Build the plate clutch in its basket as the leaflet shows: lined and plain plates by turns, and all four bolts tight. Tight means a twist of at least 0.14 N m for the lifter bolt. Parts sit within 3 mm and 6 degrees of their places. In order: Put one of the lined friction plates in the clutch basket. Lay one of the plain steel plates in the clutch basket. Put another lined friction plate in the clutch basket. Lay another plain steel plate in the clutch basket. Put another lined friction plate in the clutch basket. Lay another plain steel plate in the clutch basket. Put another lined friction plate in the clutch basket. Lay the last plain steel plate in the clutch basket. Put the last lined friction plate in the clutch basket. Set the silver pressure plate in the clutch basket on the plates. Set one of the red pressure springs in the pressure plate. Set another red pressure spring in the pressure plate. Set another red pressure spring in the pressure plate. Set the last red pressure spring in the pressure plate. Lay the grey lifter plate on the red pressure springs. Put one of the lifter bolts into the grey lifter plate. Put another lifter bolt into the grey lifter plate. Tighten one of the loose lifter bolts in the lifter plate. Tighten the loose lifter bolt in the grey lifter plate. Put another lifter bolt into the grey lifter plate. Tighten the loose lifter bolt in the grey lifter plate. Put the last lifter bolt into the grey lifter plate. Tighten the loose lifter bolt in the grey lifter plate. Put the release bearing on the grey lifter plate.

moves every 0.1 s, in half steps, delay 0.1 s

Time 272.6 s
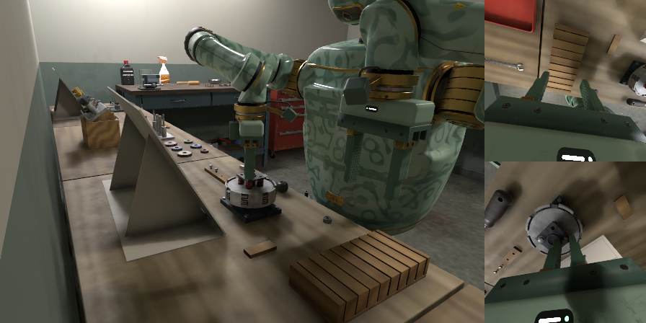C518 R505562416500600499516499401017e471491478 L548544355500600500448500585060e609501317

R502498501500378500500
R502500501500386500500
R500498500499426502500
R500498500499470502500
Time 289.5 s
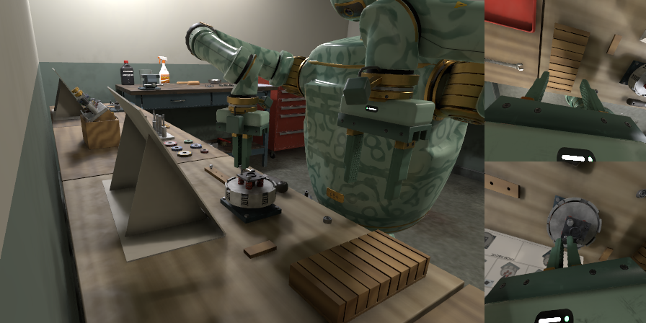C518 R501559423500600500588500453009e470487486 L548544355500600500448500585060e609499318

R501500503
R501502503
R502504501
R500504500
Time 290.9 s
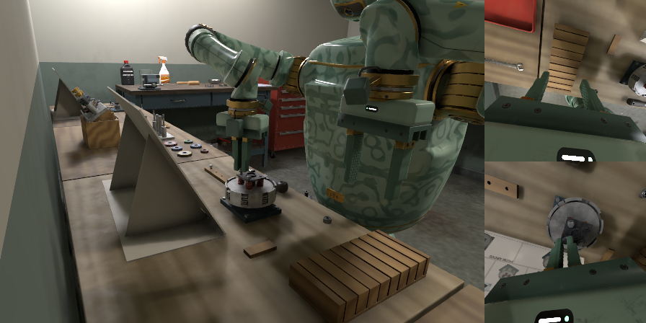C518 R501561423500600500588500453009e470488486 L548544355500600500448500585060e609499318

R499508502
R501508503
R501510503
R499500502
hold
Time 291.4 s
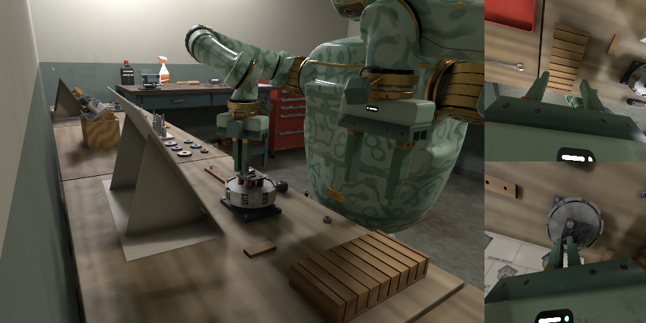C518 R501562423500600499588500453009e470489486 L548544355500600500448500585060e609499318

hold
hold
hold
hold
R498500503500506500500
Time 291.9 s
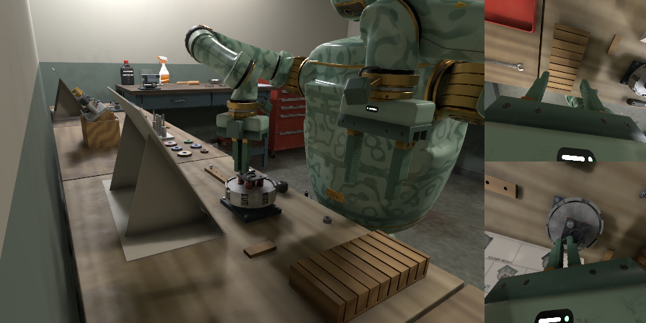C518 R501562423500600500588500453009e470489486 L548544355500600500448500585060e609499318

R498500503500516500500
R498500503500540500500
R498500503501568498500
R499500502501594498500
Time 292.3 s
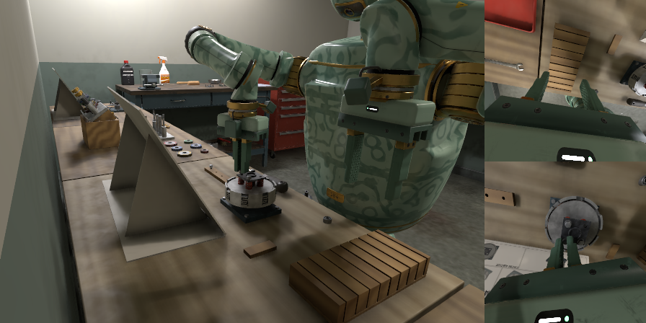C518 R501562423500600499577499437009e470489486 L548544355500600500448500585060e609499318

R499500502503612499500
R499500502501620498500
R499500502501622498500
R499500502501622498500
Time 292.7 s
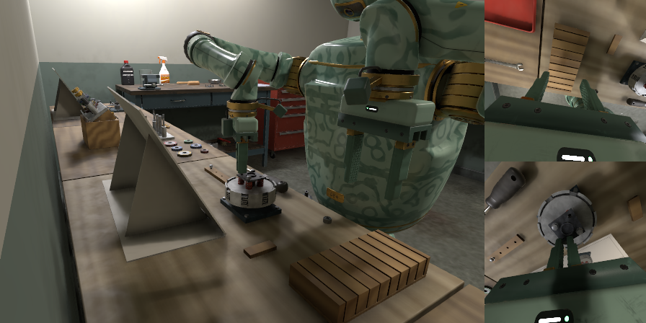C518 R501562423500600500508500400009e469493486 L548544355500600500448500586060e609499318

R499500502501622498500
R499500502501622498500
R499500502500622500500
R499500502500622500500
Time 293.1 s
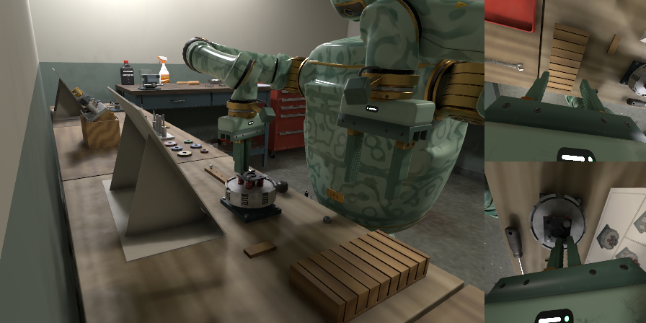C518 R501562423500600500428500431009e468497487 L548544355500600500448500586060e609499318

R499500502501620498500
R499500502501620498500
R499500502501622498500
R499500502501622498500
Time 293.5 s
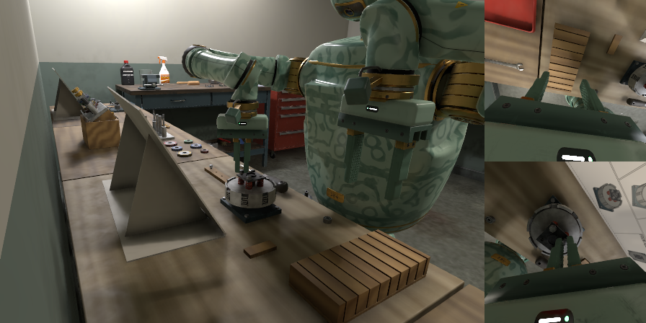C518 R501562423500600500401500510009e467502487 L548544355500600500448500585060e609499318

R497500501501622498500
R497500501503620499500
R496500502503620499500
R496500502500622500500
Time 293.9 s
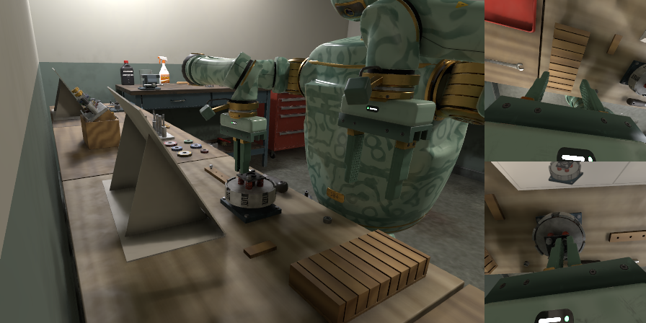C518 R501562423500600500445500583009e467508487 L548544355500600500448500585060e609499318

R496500502500622500500
R496500502503622499500
R496500502503622499500
R496500502503622499500
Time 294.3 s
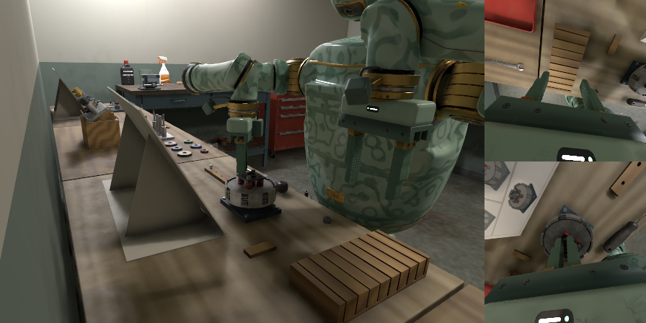C518 R501562423501600500529500596009e467514486 L548544355500600500448500585060e609499318

R496500502500614500500
R496500502500572500500
R497500505500528500500
hold
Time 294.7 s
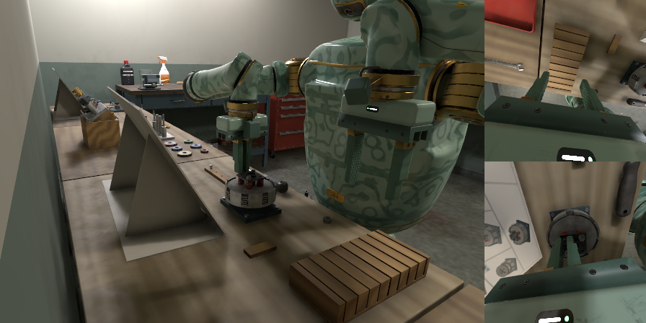C518 R501562423500600500581500559009e467520486 L548544355500600500448500585060e609499318

R497500505502500501500
hold
hold
R499500502500500500500
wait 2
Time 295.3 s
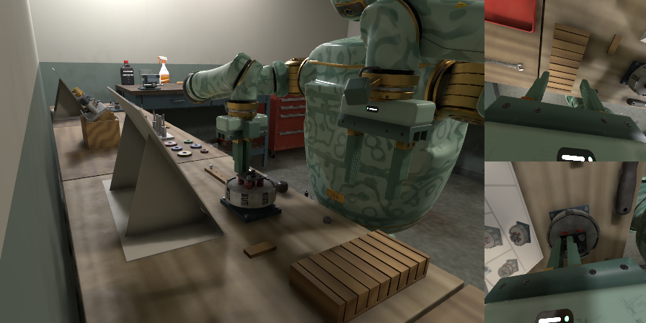C518 R501562423501600499582500558009e467520486 L548544355500600500448500586060e609499318

hold
R500500500500500500500
hold
hold
hold
R500500500500500500500
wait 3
R499500502500492500510
R498500503502480501508
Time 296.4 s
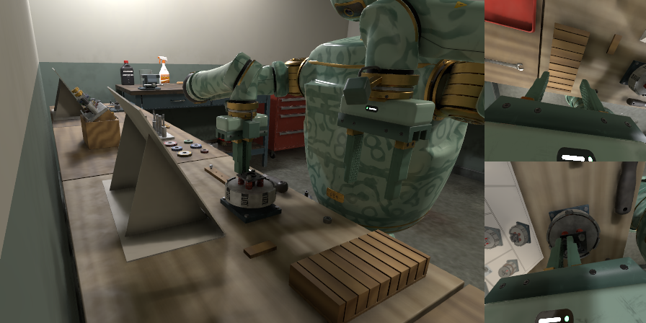C518 R501562423501600499582500558009e467520486 L548544355500600500448500586060e609499318

R498498503501456503500
R499498502499432502500
R502498501499406502500
R500498500499386502500
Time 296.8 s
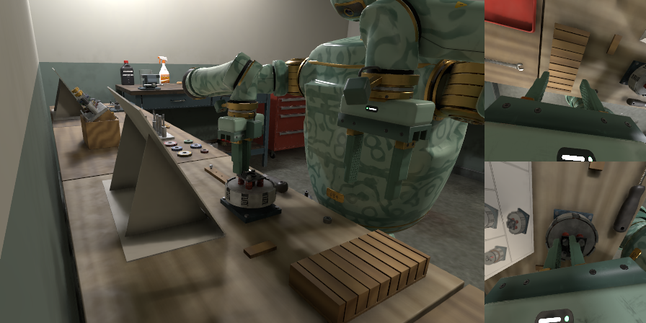C518 R501562423500600500554500584017e467517486 L548544355500600500448500585060e609499318

R500498500499378502500
R502498501500378500500
R502498501500378500500
R500498500499378502500
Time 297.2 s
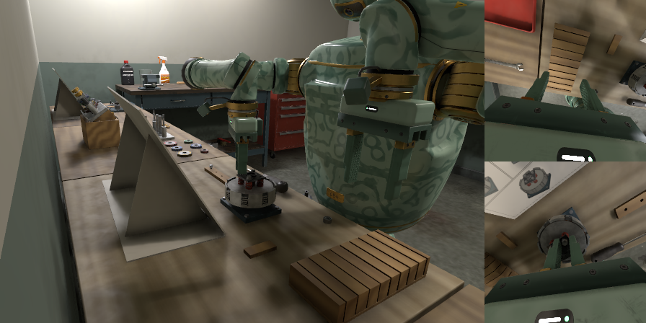C518 R501562423500600500470500595017e467510487 L548544355500600500448500585060e609499318

R500500500499378502500
R502500501499376502500
R502498501499378502500
R502498501499378502500
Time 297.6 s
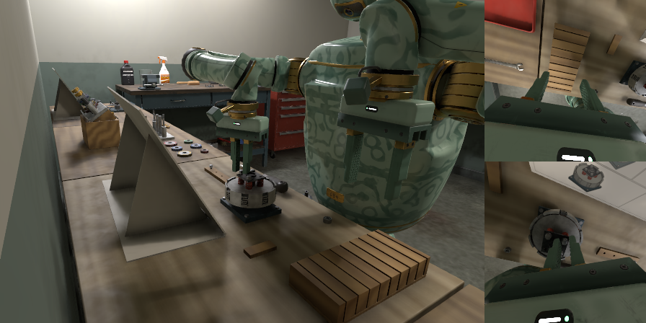C518 R501562423500600500407500537017e467504487 L548544355500600500448500585060e609499318

R500498500500378500500
R500498500500378500500
R500498500497378501500
R502498501497376501500
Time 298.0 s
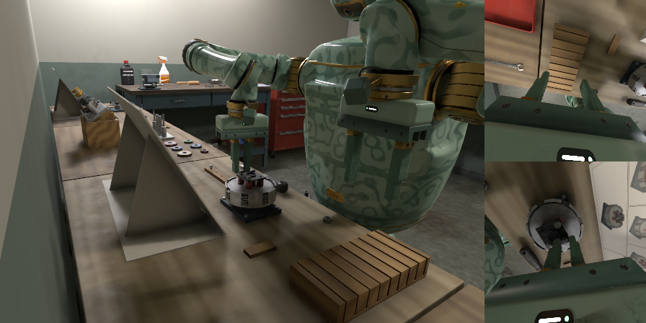C518 R501562423500600500413500451017e468498486 L548544355500600500448500586060e609499318

R502500501499378502500
R502500501501378503500
R500498500499380502500
R500498500500378500500
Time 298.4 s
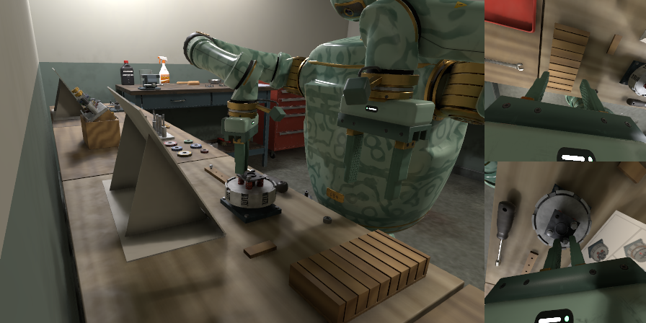C518 R501562423500600500483500402017e469493486 L548544355500600500448500585060e609499318

R502498501500378500500
R502500501499376502500
R500498500499378502500
R500500500501386503500
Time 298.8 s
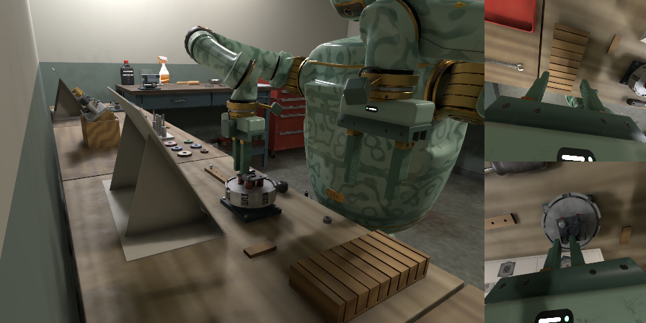C518 R501562423500600500566499425017e470490486 L548544355500600500448500585060e609499318

R500498500499428502500
R502500501500472500500
hold
hold
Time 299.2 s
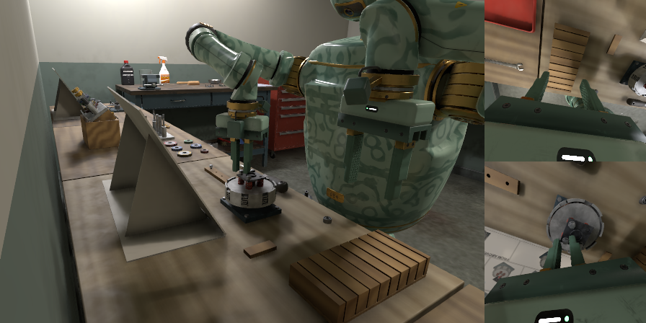C518 R501562423500600500592500460017e470488486 L548544355500600500448500585060e609499318

R500498500
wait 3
R502500501500506500483
R502500501500516500500
R499500502500540500500
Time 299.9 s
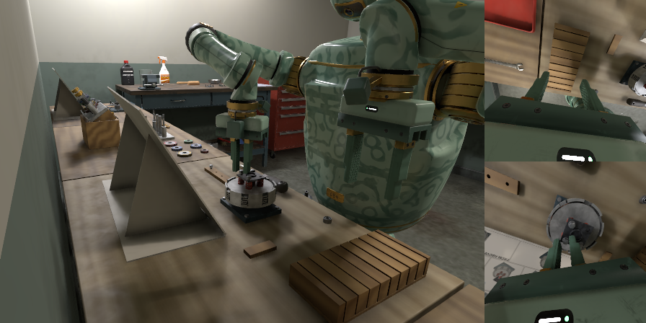C518 R501562423500600500591500458009e470488485 L548544355500600500448500585060e609499318

R499500502500568500500
R499500502501596498500
R499500502501614498500
R499500502501622498500
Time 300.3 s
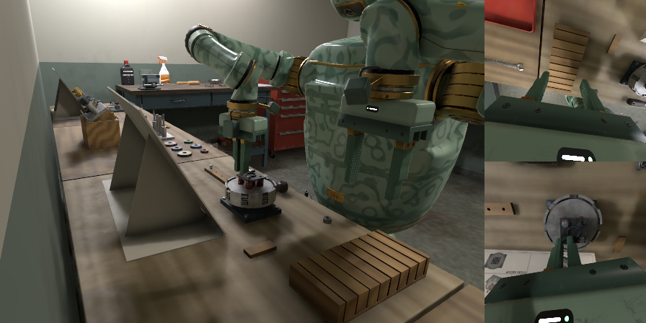C518 R501562423500600500563500422009e470489486 L548544355500600500448500585060e609499318

R499500502501622498500
R499500502501622498500
R499500502500622500500
R499500502500622500500
